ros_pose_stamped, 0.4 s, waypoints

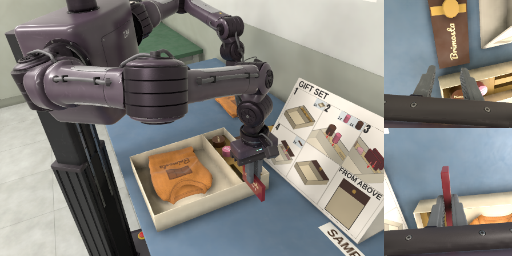R 484 -72 136, 0 0 -100, -80 -59 0, 10. L 405 299 137, 16 -15 -98, 41 -89 20, 40. Base. Camera 537 -709 706, -26 80 -54, 96 25 -9
right_pose: {position: {x: 0.4840, y: -0.0725, z: 0.1361}, orientation: {x: -0.893, y: 0.451, z: 0.001, w: 0.001}}
right_gripper: {position: 0.0102}
left_pose: {position: {x: 0.4045, y: 0.2985, z: 0.1373}, orientation: {x: 0.969, y: 0.219, z: 0.064, w: 0.091}}
left_gripper: {position: 0.0400}
base: {forward: 0.0000, left: 0.0000, turn_left: 0.000}

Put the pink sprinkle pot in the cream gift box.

right_pose: {position: {x: 0.4687, y: -0.0402, z: 0.1355}, orientation: {x: -0.895, y: 0.447, z: 0.001, w: 0.001}}
right_gripper: {position: 0.0078}
left_pose: {position: {x: 0.4256, y: 0.3300, z: 0.1379}, orientation: {x: 0.985, y: 0.095, z: 0.087, w: 0.115}}
left_gripper: {position: 0.0370}
base: {forward: 0.0000, left: -0.0002, turn_left: 0.000}
